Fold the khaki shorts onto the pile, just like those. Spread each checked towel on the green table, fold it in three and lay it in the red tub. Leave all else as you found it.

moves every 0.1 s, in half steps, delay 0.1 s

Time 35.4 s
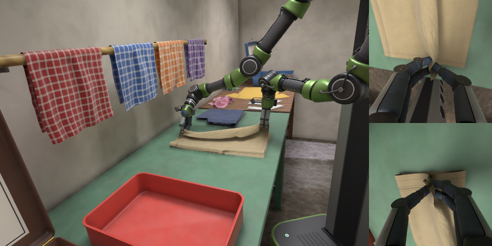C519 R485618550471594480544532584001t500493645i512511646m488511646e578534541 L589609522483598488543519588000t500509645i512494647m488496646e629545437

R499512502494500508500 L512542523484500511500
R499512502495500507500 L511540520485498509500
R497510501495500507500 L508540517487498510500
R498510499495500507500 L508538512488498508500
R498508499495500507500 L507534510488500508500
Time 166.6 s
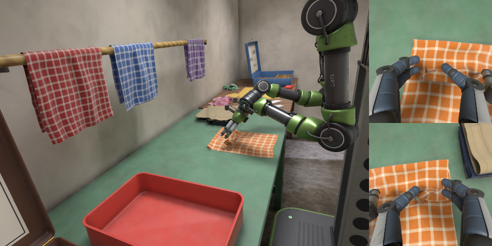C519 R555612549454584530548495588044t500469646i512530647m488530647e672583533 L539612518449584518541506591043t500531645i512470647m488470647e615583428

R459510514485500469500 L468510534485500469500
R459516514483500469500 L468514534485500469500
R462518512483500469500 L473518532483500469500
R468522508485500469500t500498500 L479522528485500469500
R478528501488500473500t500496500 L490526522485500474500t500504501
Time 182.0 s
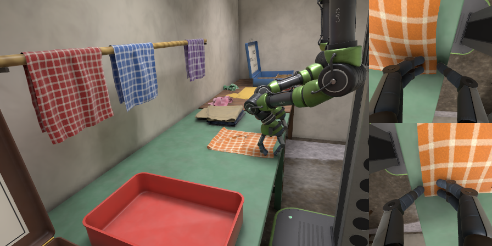C519 R607626532500600501411500545020t500481646i512518647m488518646e671537534 L583626482500600500590500455021t500520646i512481646m488481646e615537426

R497502503t500505500i500495500m500495500 L495502502t500495500i500504501m500504501
R497502503t500505500i500495500m500496500 L494502504t500495500i500504501m500504501
R496502505t500505500i500495500m500496500 L494504504t500494500i500505500m500504500
R494504504t500505500i500495500m500496500 L495504502t500494500i500505500m500505500
R494504504t500505500i500495500m500496500 L495504502t500494500i500505500m500505500
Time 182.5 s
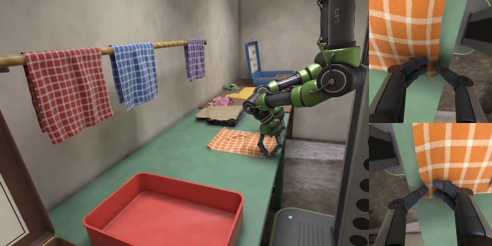C519 R606626532500600500411500545007t500488646i512512646m488512646e669537534 L582626483500600500590500455008t500513646i512488647m488487646e614537427

R494504504t500506500i500495500m500496500 L495504502t500494499i500505500
R494504504t500506499i500495500m500495500 L495504502t500494499i500505500m500505500
Rt500507499i500495500m500495500 L495504502t500494499i500505500m500505500
R497502501t500502499i500494500m500495500 Lt500499499i500506500m500505500
Ri500494500m500494500 Li500506500m500506500
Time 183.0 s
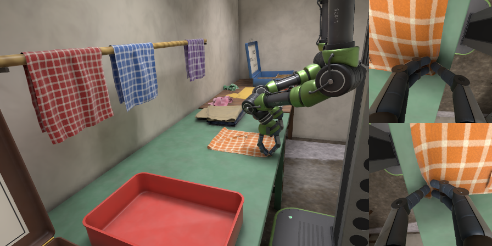C519 R605625533501600500410500545000t500490647i512507647m488508647e668537534 L581625484500600500590500455000t500509647i512492647m488492647e614537428

Ri500499499m500493499 L498504499i500507499m500506499
Rt500505498i500497499m500498499 Li500501499m500507499
Rt500517493i500488495m500490495 Lt500485493i500510495m500509495
Rt500527485i500479490m500482490 Lt500474486i500518490m500517490
Rt500533479i500473485m500476486 Lt500467479i500525485m500523485
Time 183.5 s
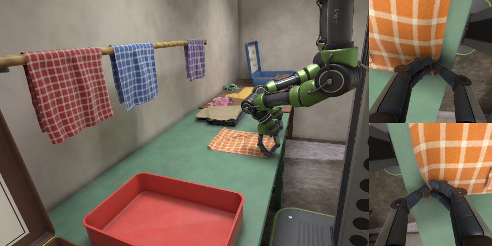C519 R604625533500600500410500545000t500490646i512506648m488505647e668537534 L581625484500600500590500455000t500511646i512495647m488495647e614537428

L501502498t500468480m500524486
Lt500472483
R502502501 Lt500473483i500523487m500521488
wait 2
R497494503502500505500 L497492501502500505500
R493484506504500511500 L492482503504500511500
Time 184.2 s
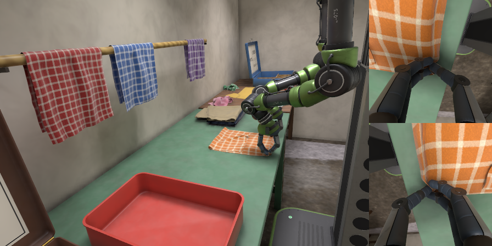C519 R604625533500600500410500545000t500494644i512505647m488497643e668537534 L581625484500600500590500455000t500506644i512497646m488497645e614537428

R487472510508500517500 L484472506508500517500
R484464511509500519500t500527482m500485490 L479466508509500519500
R479460513510500522500 L475460511510500522500
R476458514512500523500 L473458512511500525500
R471454516513500525500 L469454515511500525500
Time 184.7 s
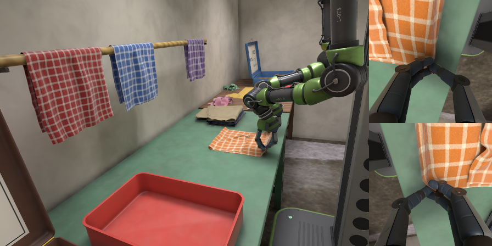C519 R600619535487599506411486544000t500495644i512505647m488497643e674537534 L576619486487599506589514456000t500506644i512497646m488498645e617537424

R469452517513500525500 L467452516513500525500
R465452520513500525500 L464452517513500525500
R462452521512500523500 L463452519513500525500
R460456522512500523500 L461456520512500523500
R459458523511500520500 L459458519509500519500
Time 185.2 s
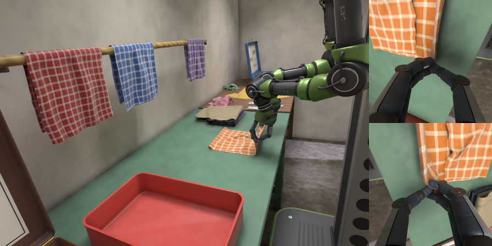C519 R593610539471595514415468542000t500495644i512505647m488497643e679536534 L569610490471595514585532458000t500506644i512497646m488498645e619536420

R457462523508500517500 L456462520508500517500
R457466523505500513500 L458464521505500513500
R458468521504500511500 L458468521504500511500
R462474521505500509500 L461474520503500508500
R466478518 L464478517504500506500
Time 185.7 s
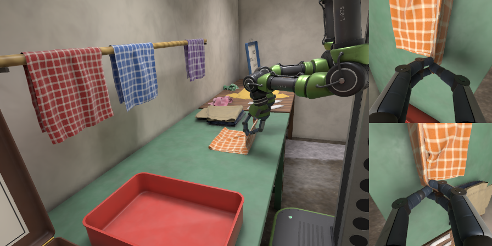C519 R584603544463591518419459541000t500495644i512505647m488497643e676536534 L560603494463591518581541459000t500506644i512497646m488498645e618536422

R471482516504500506500 L469482515504500506500
R480486511 L480486511
hold
L497496501
hold
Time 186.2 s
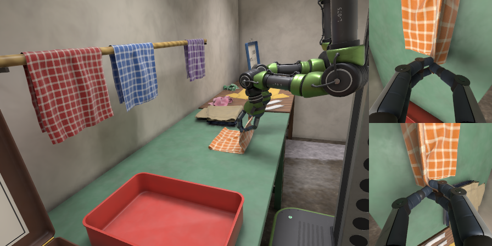C519 R580600546461590519420456540000t500495644i512505647m488497643e674537534 L556600496461590520580544460000t500506644i512497646m488498645e617537425

hold
R492502503499500497500 L492502503498500499500
R483506508 L482506507499500497500
R472510514498500495500 L470512513497500497500
R466514518498500495500 L464516517498500495500
R461516520498502495500 L461518520496500494500
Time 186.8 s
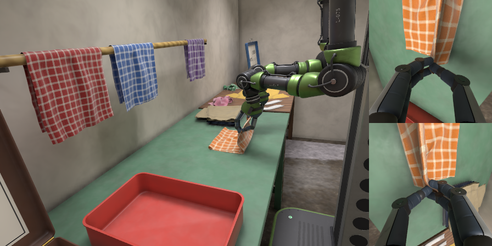C519 R577602548463591518419458540000t500495644i512505647m488497643e668537534 L552602498462591519581542459000t500506644i512497646m488498645e614537429

R458520521496502494500 L457520523497500492500
R455524522495500491500 L455524522495500491500
R455528522496500489500 L455528522494500489500
R457532523495500487500 L455532522492500488500
R459536523493500486500 L455536522493500486500
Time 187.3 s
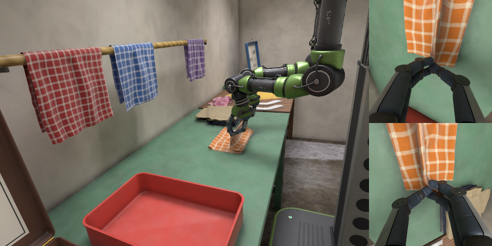C519 R568607552468593516417464542000t500495644i512505647m488497643e655538536 L543607502468594516584535458000t500506644i512497646m488498645e605538439

R459540523492500483500 L456540520491500485500
R459542523492500483500 L458542521492500483500
R460540522492500483500 L461542520492500483500
R463540519492500483500 L463540519492500483500
R468536519491500485500 L465538515493500486500
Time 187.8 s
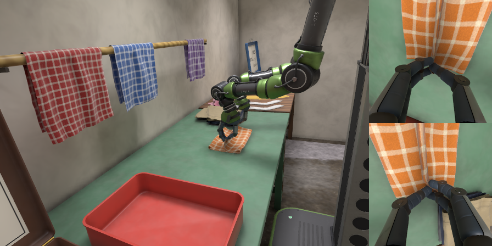C519 R560616556479597511413477544000t500495644i512505647m488497643e638536540 L535616507479597510587523456000t500506644i512497646m488498645e592536451

R470534518493500486500 L468534514492500488500
R474530515494500489500 L473530512494500489500
R477524512495500491500 L477524512495500491500
R486516507496500494500 L486516507496500494500
hold
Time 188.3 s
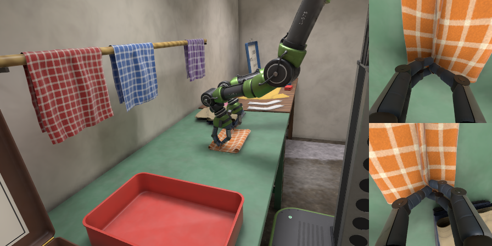C519 R554622559487599507412486545000t500495644i512505647m488497643e624532544 L530622509487599506588515456000t500506644i512497646m488497645e582532460

R499502502 L498502499
hold
hold
hold
R505500498 L503500497
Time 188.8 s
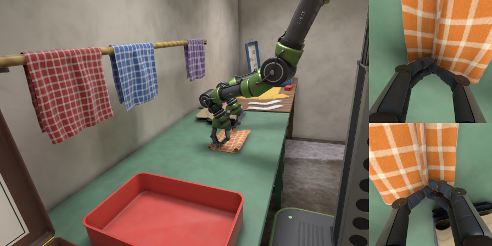C519 R554622559488599506412486545000t500495644i512505647m488497643e623531544 L529622509487599506588514455000t500506644i512497646m488497645e581531461

R509502495 L509502495501498498500
R511502494 L511502494
R512502492502498501500 L514502493
hold
R506502496
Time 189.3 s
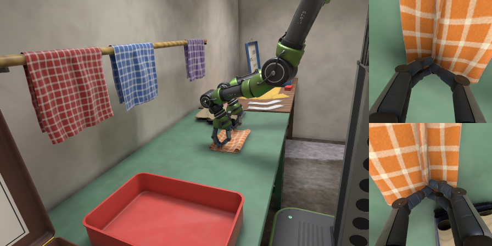C519 R556623558488599506411486544000t500495644i512505647m488497643e625532543 L531623509488599506589514456000t500506644i512497646m488497645e582532460

R503500499500500500500
L501500498
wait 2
R500498500t500526483i500475486m500485491
R499498502t500518489i500484491m500494495 L498498499t500483490i500514492m500512493
R497498503t500499498i500501497m500510501 L497498501t500501498i500496498m500496499
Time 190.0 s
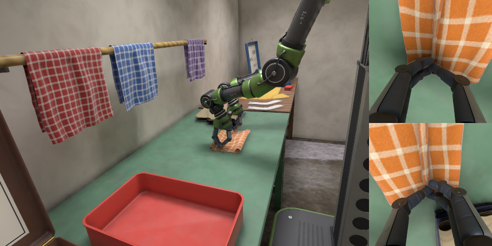C519 R556623558488599506411486544000t500495644i512505647m488497643e625532543 L531623509488599506589513456000t500506644i512497646m488497645e582532460

R497498503t500486502i500514500m500519503 L495498502t500514501i500484500m500484501
R495498502t500483502i500516500m500520503 L495498502t500516503i500483501m500482502
R495496502t500484503i500514501 L494496504t500514503i500486502m500485502
R495496502t500494501i500506501m500507501 L497496503501502503500t500506501i500494501m500494501
R497496503t500499500i500501500 L497496503t500501500m500499500
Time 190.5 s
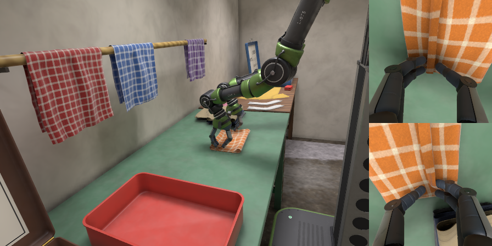C519 R554623559488599506411486544024t500478646i512520646m488519646e623531544 L530623509488599506589513456024t500521646i512480647m488480647e581531460

R497498503 L497498503
R497498503 L495498502
hold
hold
hold
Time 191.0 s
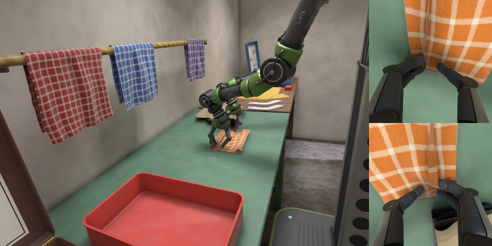C519 R553622559488599506411486544024t500479646i512520646m488519646e622531544 L529622510487599507588515456024t500521645i512480647m488480647e580531461

hold
hold
hold
R503498499
R503496499
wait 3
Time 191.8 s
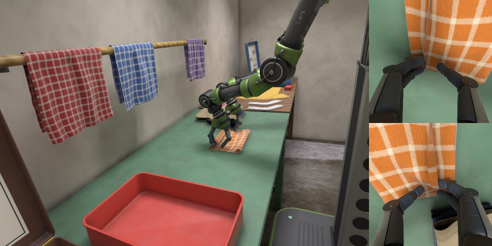C519 R553622559488599506411486544024t500479646i512520646m488520646e622531544 L529622510487599507588514456024t500521645i512480647m488480647e580531461

hold
R495498502499500502500t500494500i500506500m500507500 L494498504t500506500i500494500m500494500
R484498506 L485496509
R475498513500500504500m500505500 L475494513501498503500
R467496516502500505500i500502500 L469492517m500498500
R466494518504500506500 L464492517504500506500
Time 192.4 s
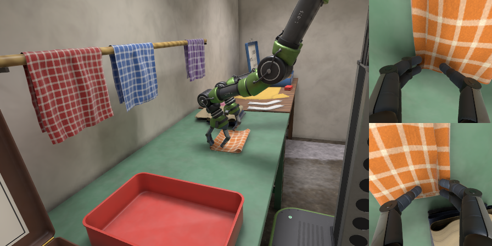C519 R550622561486599506412485544036t500473646i512526647m488526647e619529545 L525622511486599507589515456036t500527646i512474647m488474647e577529463

R461488520505502509500 L461488518505498509500
R469480515504508511500 L469480517506494511500
R475470511502514514500 L476470514509486510500
R485458504502524516500 L486458511510476511500
R491452500500530515500 L495452507513470510500
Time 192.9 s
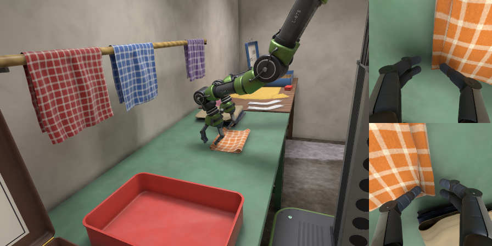C519 R543618564479597510416477549036t500473646i512526647m488526647e619529546 L519618515480597510590522462036t500527646i512474647m488474647e576529463

R499454497497536512500 L503454503513464506500
R504462495493538510500 L508460501511462500500
R512470492490540507500 L516468498511458496500
R519474487489542504500 L523474493510458493500
R527476484489544504500 L529478489510456493500
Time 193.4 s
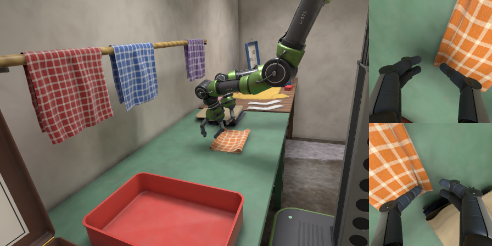C519 R544611563476596512433475570036t500473646i512526647m488526647e627532545 L520610515476596511596525489036t500527646i512474647m488474647e582532457

R534478478488544503500 L538480484510456493500
R539482476488544503500 L541480481511456494500
R542484475488546503500 L545482478512454492500
R544488474488546503500 L545486478510454491500
R544490474488546503500 L545490478510454491500
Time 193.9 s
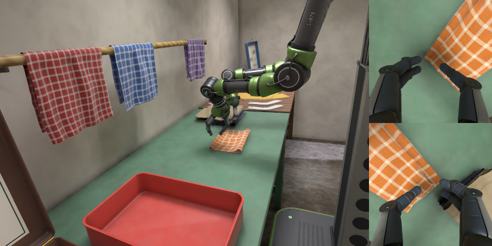C519 R551607559478597511458480589036t500473646i512526647m488526647e638536542 L528607512477597511596520520036t500527646i512474647m488474647e591536449

R541492477488544503500 L544494480508456492500
R537496477488544501500 L543496482508456492500
R534498478489544500500 L540498485506456492500
R533500480491542496500 L537500486504456491500
R533502480492542494500 L534502487502456490500
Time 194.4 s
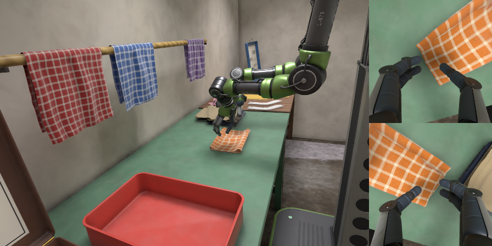C519 R559607554481598510487487598036t500473646i512526647m488526647e648538538 L536606508480598509586513549036t500527646i512474647m488474647e600538443

R530504481492540494500 L535504485500458489500
R530506481492540494500 L532506486500458489500
R530508482492538494500 L532508486500460489500
R527508484492536494500 L530510487500462491500
R527510484493534497500 L530510487500464491500
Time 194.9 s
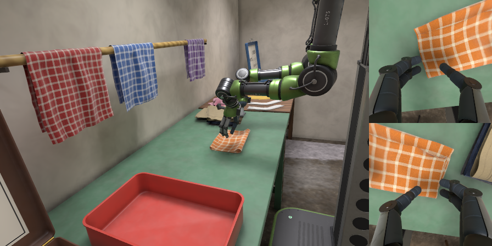C519 R564608551488599509514492599036t500473646i512526647m488526647e655538536 L542608505485599504569508572036t500527646i512474647m488474647e605538438

R524512485493534497500 L529510489501466492500
R524512485493532495500 L527512488501466492500
R524512486493530495500 L525512487501468492500
R521512487493526495500 L523512488501472494500
R520512489495524498500 L522512490501474494500
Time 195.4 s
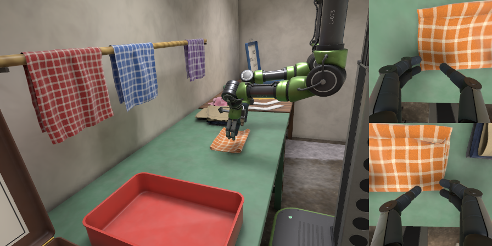C519 R569610548493600507534496594036t500473646i512526647m488526647e660538535 L547610503490600501552504585036t500527646i512474647m488474647e610538435

R517510490495522498500 L518510493500478496500
R514506493 L514508493502484496500
L509504495501492498500
L505500498
hold
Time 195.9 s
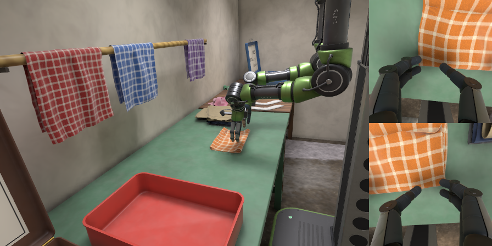C519 R571612547495600505543498590036t500473646i512526647m488526647e662538534 L550612502493600501543503590036t500527646i512474647m488474647e612538433

hold
R501500498
R501502498 L500500500
R502508501501500498500 L503508499498498499500
R501516503499500497500 L503516499499498497500
R500526504500498496500 L503526499498498495500
R499532506498498495500 L503532499498496495500
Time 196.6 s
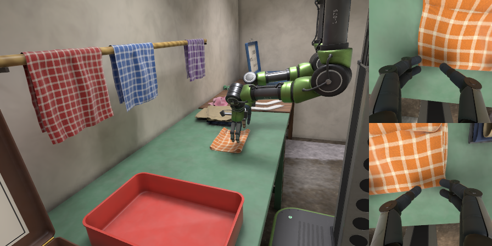C519 R571613547496600505543498590036t500473646i512526647m488526647e661538534 L550613502494600500542503591036t500527646i512474647m488474647e611538434

R499536506499496493500 L503536497498496495500
R500536504497496492500 L505538498496496494500
R500534504 L505536498
R500528504498498495500 L503530499498498495500
R501520503499498497500 L503520499
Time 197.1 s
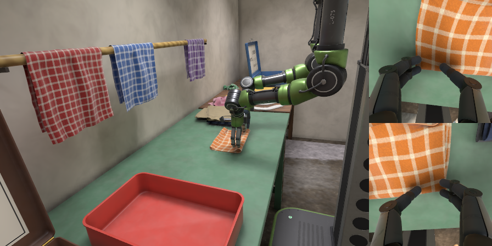C519 R571620548500600503541497591036t500473646i512526647m488526647e656538536 L550620502498600498540503591036t500527646i512474647m488474647e609538436

hold
hold
hold
hold
hold
R503500499 L501500498
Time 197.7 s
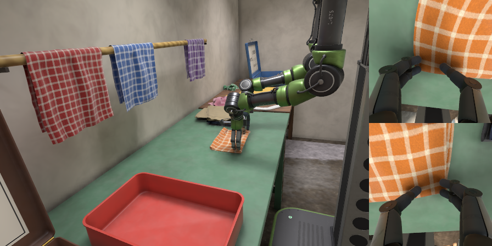C519 R571622548501600503540497591036t500473646i512526647m488526647e655538536 L551622502499600498540503592036t500527646i512474647m488474647e608538436

R503502499 L501504498
R503504499 L501506498
R501506498 L503506499
R500506500 L503506499
R500506500 L503506499
R503506499 L500506500
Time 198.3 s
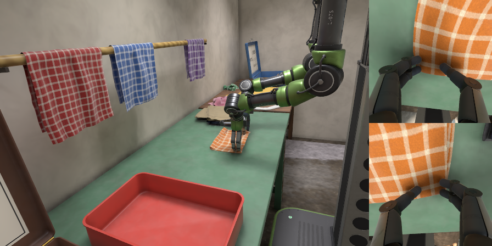C519 R571624548501600503540497591036t500473646i512526647m488526647e654538536 L551624502499600498540503592036t500527646i512474647m488474647e608538436

R503506499 L500506500
L500506500
R502504501 L501508498
R500504500
hold
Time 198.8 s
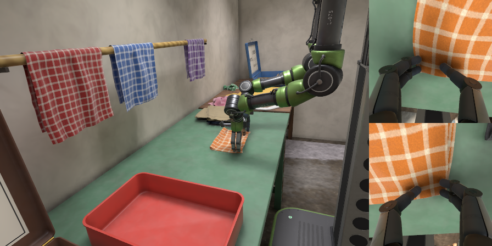C519 R571625548501600503540497592036t500473646i512526647m488526647e654538537 L550625502499600498540503592036t500527646i512474647m488474647e607538437

hold
hold
Rt500505500i500495500m500495500 L503502499t500495500i500505500m500505500
R500502496 L504502502
R501502494t500505500i500495500 L505504504t500495500i500505500m500505500
R500504491t500505500i500495500m500495500 L506504507t500495500i500505500m500505500
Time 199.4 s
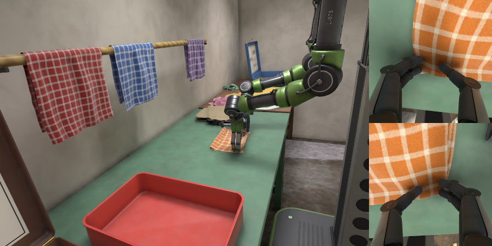C519 R571625548501600503540497591029t500476646i512522647m488522646e654538537 L551625502499600498540502592030t500525646i512477647m488478647e607538437

R500504491t500505500i500495500m500495500 L506504507t500495500i500505500m500505500
R498504490t500506500i500495500m500495500 L506504507t500495500i500505500m500506500
R498504490t500506500i500495500m500495500 L506504507t500495500i500506500m500506500
R498504490t500506500i500495500m500494500 L506506507t500495500i500506500m500506500
R498504490t500506500i500495500m500499500 L506506507t500495500i500506500m500506500
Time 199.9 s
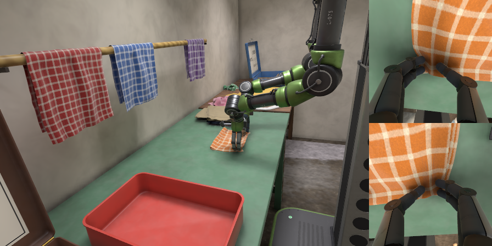C519 R570625547501600503540497591020t500482646i512517647m488520647e653538537 L551625504499600498540502592019t500519646i512482647m488484647e607538437

R498506490t500507499i500494499m500499499 L506506507t500494500i500507500m500506500
R498506490t500507499i500494500 L506506507t500494499i500502499m500507499
R500504491t500507499i500494499 L506504507t500494499m500507499
R500504491t500501499i500497499m500498499 L507504505t500494499m500507499
Rt500510495i500491496m500491497 L507504505m500502499
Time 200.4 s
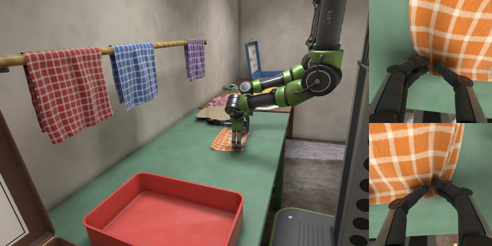C519 R569625545501600503540497591012t500488646i512513647m488522647e653538537 L552625505499600498540503592009t500513646i512484647m488488648e606538438

Rt500521489i500482492m500482494 L505506502t500491496i500508497m500510496
Rt500529482i500475488m500475490 Lt500480489i500517493m500519491
Rt500525484 Lt500472482i500525489m500527486
L503504497t500472483i500523489
R502504501t500522486i500480490m500483493
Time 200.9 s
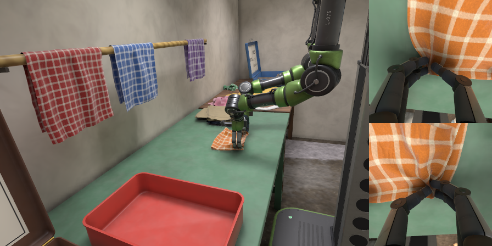C519 R569625544501600503540497592000t500495642i512508645m488512644e653538537 L552625506499600498540502592001t500509644i512489645m488492646e606538438

Lt500474484
L503504497
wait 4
R497494501 L498494499499500502500
R491482505501500503500 L491482500500500504500
R486470507502500505500 L485468504502500505500
R483460510503500508500t500523486 L482458505503500508500
R480452511505500509500i500479490 L479452508503502508500
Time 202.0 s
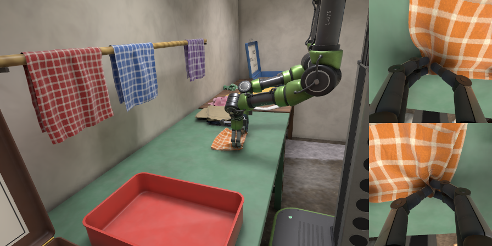C519 R567622545499600503540497592000t500495642i512508645m488510643e653538536 L550623507497600499540503592001t500509644i512490645m488492646e607538437

R477448512505502509500 L478448510502502510500
R475446513504502511500 L475444513502502510500
R474442515504502511500m500486493 L474440515504500511500
R470440518504500511500i500479489 L473438516504498511500
R470436519503500512500 L470436518505498513500
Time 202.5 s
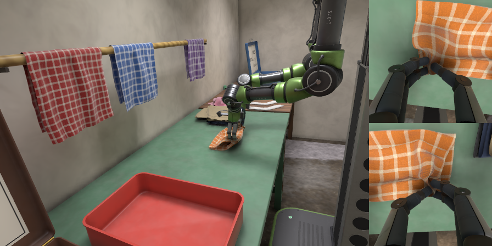C519 R562612548493600506541497591000t500496642i512508645m488509643e654538536 L545612509491600501540503592001t500509644i512490645m488492646e607538437

R466434522505502513500 L470434519505498513500
R466432522505502513500 L471432522505498513500
R465432524505502513500 L471430522505498513500
R464430526504502515500 L472430523504498515500
R466430527504502515500 L477430523504496515500
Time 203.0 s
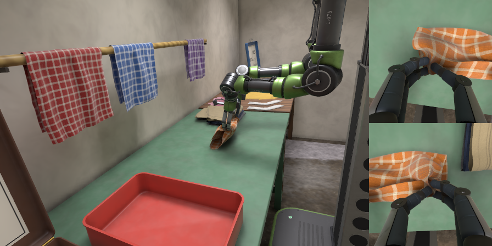C519 R555599552484598509542498591000t500496642i512508645m488509643e653538537 L539599513482598504539503592001t500509644i512490645m488492646e606538437

R466430527504502515500 L482432521504496515500
R471430526504500515500 L487432520504494515500
R473432527502498516500 L491432520504492515500
R477432532501496518500 L497432523503490517500
R481434533499496517500 L499434526503488517500
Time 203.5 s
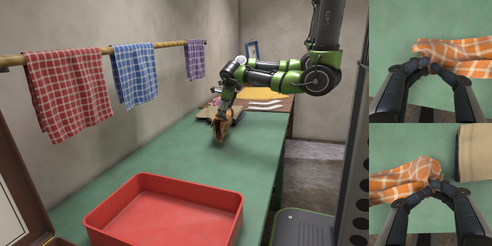C519 R548586558474596511542501591000t500496642i512508645m488509643e651538538 L535586518472596506535505594001t500509644i512490645m488492646e606538438

R484436537499496517500 L504438530502488516500
R486440537499498517500 L508440532502488516500
R487442538500498515500 L510442533502490516500
R490446537500498515500 L512444532502490516500
R493450536501498513500 L512448532502492514500
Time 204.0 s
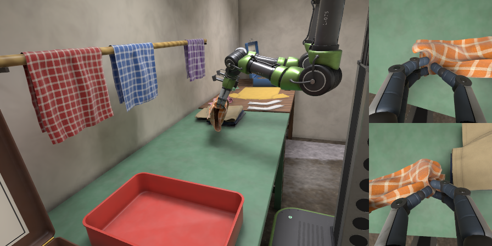C519 R545574565463592509540507591000t500496642i512508645m488509643e649538539 L536574524461592504527507596001t500509644i512490645m488492646e606538439

R494454532499498513500 L515454531503492512500
R496458529500498511500 L514458528501492512500
R498462525500498511500 L514464524502494510500
R498474519 L511474516
L508486506501498503500
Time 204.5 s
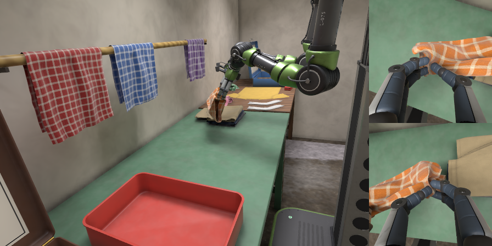C519 R543565571456589508538510592000t500496642i512508645m488509643e647537541 L538565530454589503521508598001t500509644i512490645m488492646e605538441

R501494503 L504494500
hold
hold
hold
hold
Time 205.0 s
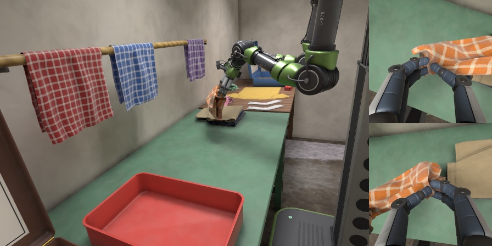C519 R543564572455589508538511592000t500496642i512508645m488509643e647537541 L538564530453588503520507598001t500509644i512490645m488492646e604538441

hold
hold
hold
hold
hold
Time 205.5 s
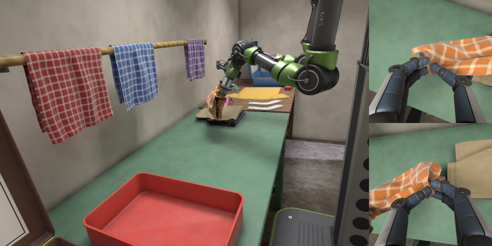C519 R543564572455589508538511592000t500496642i512508645m488509643e647537541 L538564530453588503520507598001t500509644i512490645m488492646e605538441

hold
hold
hold
hold
hold
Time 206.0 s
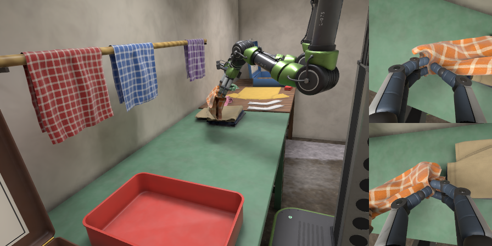C519 R543564572455589508538511592000t500496642i512508645m488509643e647537541 L538564530453588503520507598001t500509644i512490645m488492646e605538441

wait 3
B501501504
B503504511
B506508521
B509512532
B512515541
